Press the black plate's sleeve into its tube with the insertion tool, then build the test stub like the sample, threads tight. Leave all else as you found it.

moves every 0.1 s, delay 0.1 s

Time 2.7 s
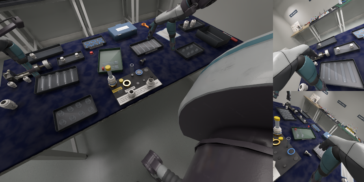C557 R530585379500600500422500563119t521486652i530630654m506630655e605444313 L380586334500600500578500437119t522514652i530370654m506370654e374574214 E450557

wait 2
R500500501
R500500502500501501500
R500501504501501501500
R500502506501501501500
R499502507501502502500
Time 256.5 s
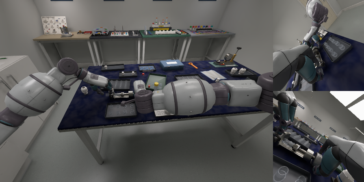C540 R501621385498587548496452587031t522523653i522594655m509555579e614559317 L449615380511595528401513495017t521468653i523416655m509445593e365599276 E499540

R500507509475500499500t499496500i499502500e497478505
R499505510469500499500t499494501i500502500e491474508 Li502503499
R499502509468500500500t499494501i500502500e489478508
R499499509468500500500t499497500m500500503e486482509
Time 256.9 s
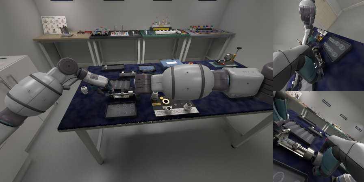C540 R501623386500599514496486599036t521519653i521596655m509555579e612551318 L449615380511595528401513495017t521468653i523416654m509445593e365599276 E499540

R499501509467500499500t500501500m500500507e478487512
R498503508468500499500m500500507e472494514
R497502508470500500500t500502500m500500508
R499504505480500500500i500499500m500500507 Li502504501
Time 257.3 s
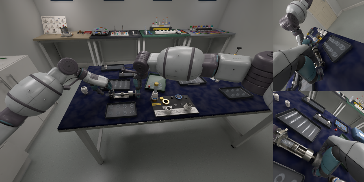C540 R501622387502594467496533594037t521518653i521597655m509555586e603546323 L449615380511595528401513495017t521468653i523415654m509445593e366599276 E499540

R499506502t500501500 Li502504501
Rm500500502
Ri500501500
R500507500t500501500i500498500m500500501
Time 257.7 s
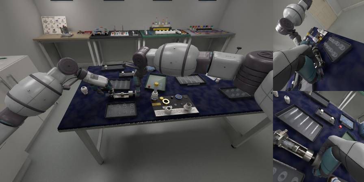C540 R500621387502590457496543590035t521519653i521595655m509555591e598546325 L449615380511595528401513495017t521468653i523416655m509445593e365599276 E499540

R500507500498500500500t501505500i501495500
Ri501495500m500500501
R500506501500500499500t501500500i500499500
R500505500503500499500t500509499i501490499m500500499
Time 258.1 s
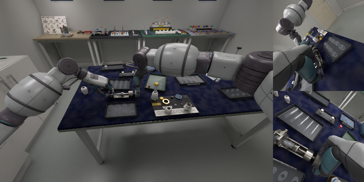C540 R500621387501590456496544590032t522521654i522593655m509555592e598547325 L449615380511595528401513495017t521468653i523416655m509445593e365599276 E499540

R500504498513500500500t501521496i502480496m500500496
R501503496524500500500t502530493i504471493
R501503494530500501500t502529493i504474493m500500496e528497487
R501504494532500501500t502526494i504476494m500500496e526502487
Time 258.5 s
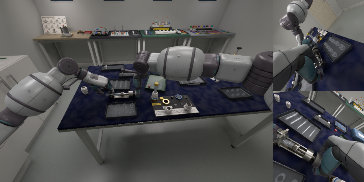C540 R501621387501598479496521598029t522523653i522591655m509555589e604546323 L449615380511595528401513495017t521468653i523415655m509445593e365599276 E499540

R500505495532500501500t501523495i503477495m500500496e520511489
R500506495532500501500t501522496i503479495m500500496e514519491
R500507495532500501500t501521496i503481496m500500496e509524493
R500507495530500501500t501520496i503481496m500500496e506527494
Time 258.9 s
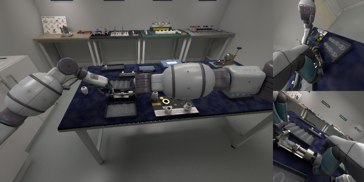C540 R501621386499596527496473596030t522522653i522591654m509555584e612549319 L449615380511595528401513495017t521468653i523415655m509445593e366599276 E499540

R499506497519499501500i502482496m500500496
R499506500508499501500m500501497
Ri503480496
hold
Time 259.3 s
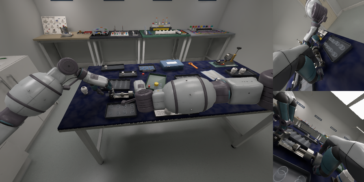C540 R501621385498588548496452588030t522523653i522591655m509555579e614556317 L449615380511595528401513495017t521468653i523416655m509445593e365599276 E499540

Rt501516498i502483497
R499506503503500500500t500506499i500493499
R499506503504500500500t500499500i499500500
R500506503502500500500i500501500
R500507504498500500500t500499500
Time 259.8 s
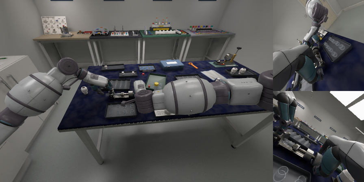C540 R501621385498587549496451587031t522522652i521593655m509556579e614557317 L449615380511595528401513495017t521468653i523416655m509445593e365599276 E499540

R500507507487500499500i500501500e498488503
R500506509475500499500t500496501i500502500e496477505
R499504510469500499500e491474507
R499502509468500500500t499496501e488477508
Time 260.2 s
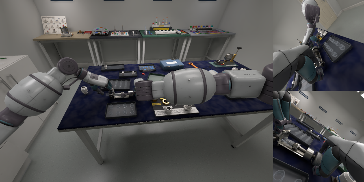C540 R501622386500597525496475597034t522521653i522595655m509556579e613552318 L449614380511595528401513495017t521468653i523416655m509445593e365599276 E499540

R498500509468500500500t499500500m500499505e485482509
R499501509467500499500m500500507e479489511
R498502509468500499500m500500507e475495512
R498504508470500500500m500500507e472501513
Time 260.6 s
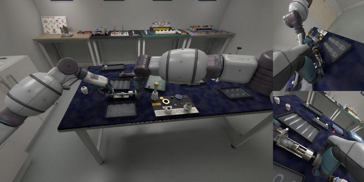C540 R501622387501599483496517599036t522519653i522596655m509555583e606544322 L449615380511595528401513495017t521468653i523416655m509445593e365599276 E499540

R498504505481500500500m500499506
R499506502492500500500i500501500
Rt500501500
Ri500502500
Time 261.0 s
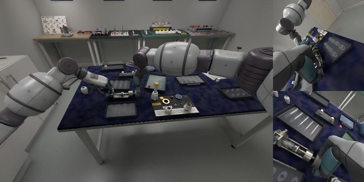C540 R501621387501590457496543590035t521519653i521595655m509554591e598544325 L449614380511595528401513495017t521468653i523416655m509445593e366599276 E499540

Rt500501500i500499500m500500502
Rt500505500i500496500
R500506500498500499500
R500506500499500499500t500502500i500499500
R500505500503500500500t501511499i502489499m500500498
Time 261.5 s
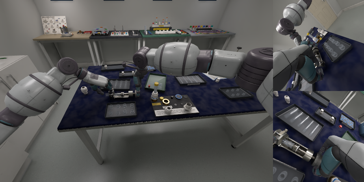C540 R501621387502590456496544590032t521521653i522593655m509554593e598544326 L449614380511595528401513495017t521468653i523416655m509445593e365599276 E499540

R500504498513500500500t502522496i503479496m500499496
R501503496524500500500t502529493i504472493
R501503495530500500500i503474493m500500496
R500504494532500501500t502529493i504473493m500500496e524502488
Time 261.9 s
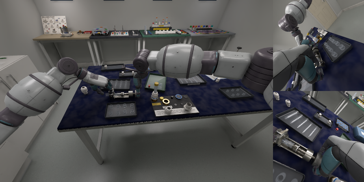C540 R501621387502596473496527596029t522523653i522591654m509553589e604543323 L449614380511595528401513495017t521468653i523416655m509445593e365599276 E499540

R500505494533500501500t502528494i504474494m500500496e521508489
R500506495533500501500t502527494i504475494m500500496e515519491
R500507495532500501500t501525495i503477495m500500496e510526493
R500507496530500502500t501524495i503479495m500500496e507528494
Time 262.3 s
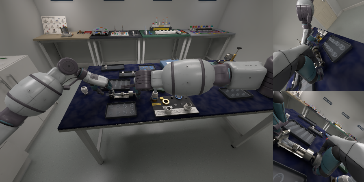C540 R501621386500598521496479598029t522523653i522590654m509554584e612547319 L449615380511595528401513495017t521468653i523415655m509445593e366599276 E499540

R499507498519500501500t501523496m500500497
R499506500t502522496i503480496m500501497
R499506503502500500500
Rm500502499
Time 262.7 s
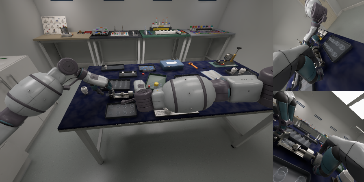C540 R501621385498588547496453588029t521523653i522591655m509554580e613554318 L449615380511595528401513495017t521468653i523416655m509445593e365599276 E499540

Rt501517498i502483497
R500506503503499500500t501506499i501493499m500500501
R500506502505499500500t500499500i500501500
R500507502503500500500m500499500
R499507504498500500500
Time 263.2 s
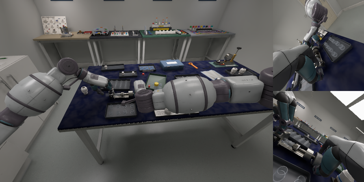C540 R501621385498587549496451587031t522523653i522593655m509555580e614555317 L449615380511595528401513495017t521468653i523416655m509445593e366599276 E499540

R499507507487500500500t499498500i500500499e499489502
R500506509475500499500t500496500i500502500e497477504
R500504510469500499500t500495500e493473506
R499502509468500500500t499495500e489476507
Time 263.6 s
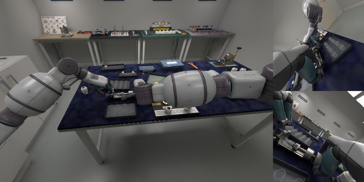C540 R501622386499595531496469595032t522522652i522595654m509555579e613550318 L449614380511595528401513495017t521468653i523416655m509445593e365599276 E499540

R498501508467500500500t500499501m500499505e484482509
R498500509467500499500m500499508e479488511 Li502504500
R499502509468500499500m500500510e475496512
R498503508471500500500t500501500m500501508e473502512
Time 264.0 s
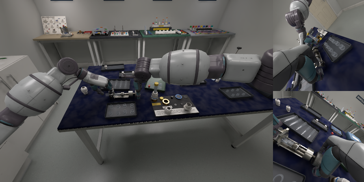C540 R501622386501599483496517598036t522518653i522596655m509554584e606542322 L449614380511595528401513495017t521468653i523416655m509445593e365599276 E499540

R498504505481500500500i499500500
hold
R500506500498500499500i500501500 Li502503500
hold
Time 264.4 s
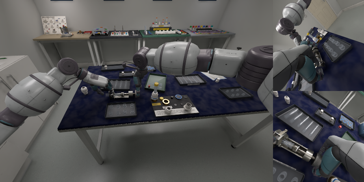C540 R501622387502590457496543590035t522519653i521595655m509555592e598543326 L449615380511595528401513495017t521468653i523416655m509445593e366599276 E499540

Rt499501500i500499500m500500501
R500507501498500500500t499505500i500496500
Rt500505500
R500506500500500499500t501500500i500500501
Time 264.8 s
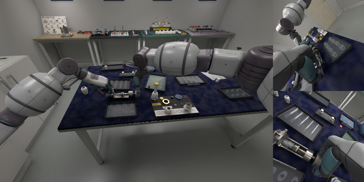C540 R501622387501590456496544590032t521521653i522593654m509554592e598543326 L449615380511595528401513495017t521468653i523416655m509445593e366599276 E499540

R500505500503500499500t501509499i501491499m500500499
R501504498513500500500t502521496i503481496m500499496
R501503496524501500500t502530493i504472493
R501503494530500501500m500500496
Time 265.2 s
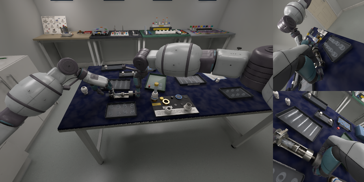C540 R501622387502595468496532595030t522522653i522591654m509554590e601542324 L449615380511595528401513495017t521468653i523415655m509445593e366599276 E499540

R501504494532500501500t502530493i504473493m500500496e525502488 Li502504500
R501505494532500501500t502529494m500500496e519508490
R500506494532500501500t501527494i503475494m500500496e514518492
R500507495532500501500t501526495i503477495m500500496e509525494
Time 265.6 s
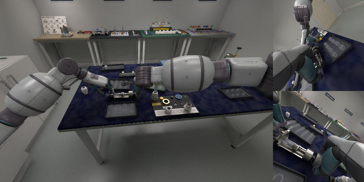C540 R501621386500599515496485599029t522523653i522590654m509554585e610543320 L449615380511595528401513495017t521468653i523415655m509445593e366599276 E499540

R500507495530500501500t501524495i503478495m500500496e504528496
R500507497520500501500t501523496i503480496m500500497e503521497
R499506500t501522496m500501497e501509499
Rt501521496i503480496
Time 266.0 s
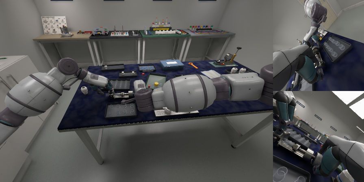C540 R501621385498588547496453588029t522523653i522591655m509554580e613552318 L449615380511595528401513495017t521468653i523416654m509445593e365599276 E499540

Rt501520497m500502499
Rt501516497i502484497m500501500
R500507503503499500500t500506499i500494499m500499500
R500506502505499500500t500499500i500501500 Li502504501
R500507502503500500500m500499500
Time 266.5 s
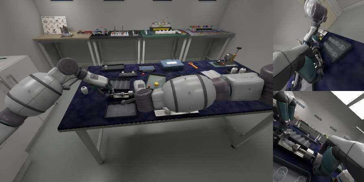C540 R501621385498588548496452588030t522523653i522592655m509556579e613552318 L449615380511595528401513495017t521468653i523416654m509445593e366599276 E499540

R500507504498500500500t500499500
R500507507486500500500t500498500i500501500e498487502
R500507509475500499500t500496500i500502500e498477503
R499504509469500499500t499495501i500502500e493475505 Li502504500
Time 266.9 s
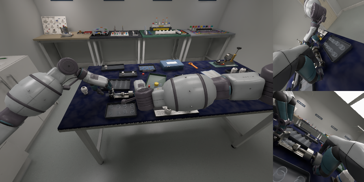C540 R501621385498591541496459591031t523523652i522594655m509555579e613550318 L449614380511595528401513495017t521468653i523416655m509445593e365599276 E499540

R499502509468500499500t499495501e488477507
R499501508468500500500t499499500m500500505e485481508
R498501509467500500500m500500507
R499502509468500499500t500502500m500500510 Li502504499
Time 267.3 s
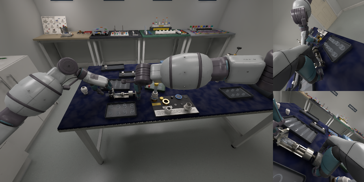C540 R501623386501600496496504600037t522518653i522596655m509554580e608541321 L449614380511595528401513495017t521468653i523416655m509445593e365599276 E499540

R498503508470500499500t500501500m499500508
R498503505481500500500m499500506
R499506501492500500500m500500503 Li502504500
Ri500501500
